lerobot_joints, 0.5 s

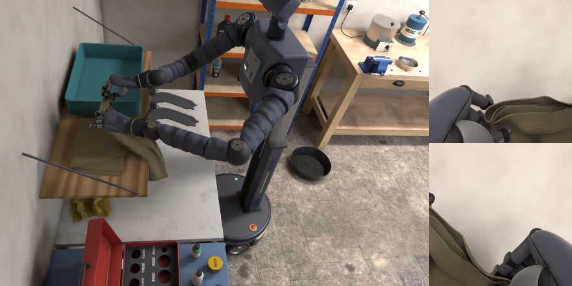R joints 50 5 -50 84 -21 -59 66, 726 13 1265, 68 12 -72, 73 -10 67, 0, tips 16 35 125, 21 50 126, 4 48 126, -12 47 122, -27 49 109. L joints 71 43 -81 81 -2 -9 99, 744 144 1263, 54 -51 -67, -74 10 -67, 0, tips 23 -55 118, 21 -71 125, 4 -43 123, -12 -55 122, -27 -87 110. Torso joints 936. Base. Camera 680 1120 2204, -26 -63 -73, -96 24 13
{"right_j1.pos": 49.6, "right_j2.pos": 5.3, "right_j3.pos": -49.6, "right_j4.pos": 83.5, "right_j5.pos": -21.3, "right_j6.pos": -59.4, "right_j7.pos": 66.2, "right_grip.pos": 0, "right_thumb_x.pos": 16.2, "right_thumb_y.pos": 35.0, "right_thumb_z.pos": 125.2, "right_index_x.pos": 20.7, "right_index_y.pos": 50.3, "right_index_z.pos": 125.6, "right_middle_x.pos": 3.7, "right_middle_y.pos": 47.7, "right_middle_z.pos": 125.9, "right_ring_x.pos": -12.2, "right_ring_y.pos": 46.6, "right_ring_z.pos": 121.8, "right_little_x.pos": -27.0, "right_little_y.pos": 48.6, "right_little_z.pos": 109.3, "left_j1.pos": 71.0, "left_j2.pos": 43.3, "left_j3.pos": -80.8, "left_j4.pos": 80.8, "left_j5.pos": -2.3, "left_j6.pos": -8.5, "left_j7.pos": 99.5, "left_grip.pos": 0, "left_thumb_x.pos": 23.3, "left_thumb_y.pos": -55.0, "left_thumb_z.pos": 118.0, "left_index_x.pos": 20.9, "left_index_y.pos": -71.1, "left_index_z.pos": 124.7, "left_middle_x.pos": 4.3, "left_middle_y.pos": -42.9, "left_middle_z.pos": 123.2, "left_ring_x.pos": -12.3, "left_ring_y.pos": -54.9, "left_ring_z.pos": 121.7, "left_little_x.pos": -27.5, "left_little_y.pos": -87.1, "left_little_z.pos": 109.9, "t1.pos": 935.7, "forward.pos": 0.0, "left.pos": 0.0, "turn_left.pos": 0.0}

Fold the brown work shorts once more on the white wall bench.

{"right_j1.pos": 47.4, "right_j2.pos": 7.2, "right_j3.pos": -50.3, "right_j4.pos": 95.6, "right_j5.pos": -19.1, "right_j6.pos": -68.2, "right_j7.pos": 63.5, "right_grip.pos": 0, "right_thumb_x.pos": 17.2, "right_thumb_y.pos": 57.0, "right_thumb_z.pos": 117.2, "right_index_x.pos": 19.6, "right_index_y.pos": 37.5, "right_index_z.pos": 120.7, "right_middle_x.pos": 4.2, "right_middle_y.pos": 41.5, "right_middle_z.pos": 122.9, "right_ring_x.pos": -12.1, "right_ring_y.pos": 47.5, "right_ring_z.pos": 121.5, "right_little_x.pos": -26.9, "right_little_y.pos": 48.6, "right_little_z.pos": 109.3, "left_j1.pos": 74.1, "left_j2.pos": 51.3, "left_j3.pos": -84.1, "left_j4.pos": 93.2, "left_j5.pos": 1.1, "left_j6.pos": -12.0, "left_j7.pos": 99.0, "left_grip.pos": 0, "left_thumb_x.pos": 19.4, "left_thumb_y.pos": -70.0, "left_thumb_z.pos": 108.9, "left_index_x.pos": 20.7, "left_index_y.pos": -58.6, "left_index_z.pos": 121.4, "left_middle_x.pos": 5.3, "left_middle_y.pos": -36.5, "left_middle_z.pos": 119.4, "left_ring_x.pos": -12.5, "left_ring_y.pos": -55.5, "left_ring_z.pos": 121.6, "left_little_x.pos": -27.8, "left_little_y.pos": -87.9, "left_little_z.pos": 109.9, "t1.pos": 935.9, "forward.pos": -0.2, "left.pos": 0.0, "turn_left.pos": 0.0}
